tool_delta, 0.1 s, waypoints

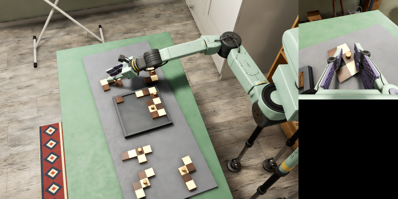R -190 1109 874, -81 58 8, 10 0 100, 30. Base. Camera 1163, -1 83 55, 100 1 0

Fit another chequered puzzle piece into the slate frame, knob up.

R500500500500500500470 B500500500
